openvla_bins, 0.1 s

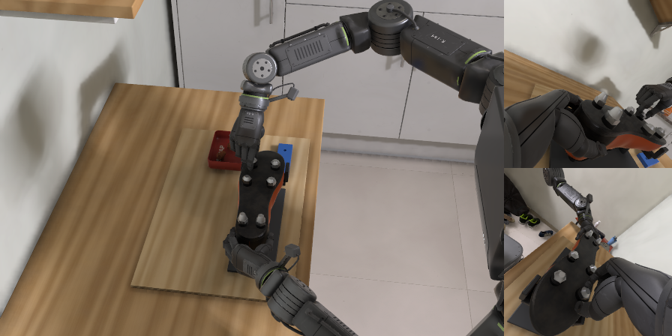R 2 -18 1439, 0 72 69, -28 67 -69, 15, tips 12 20 104, 13 59 105, 6 37 62, -8 33 55, -18 33 50. L 1 137 1335, 14 -46 88, 99 10 -11, 59, tips 13 -5 105, 17 -77 106, 3 -77 106, -10 -75 102, -23 -73 92. Base. Camera 1118, 0 -73 -68

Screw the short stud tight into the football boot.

128 128 128 127 113 113 22 128 134 126 129 123 126 128 128 128 128 128 128 128 128 128 128 128 128 128 128 128 140 128 128 128 128 128 128 128 128 128 128 128 128 128 128 128 128 128 128
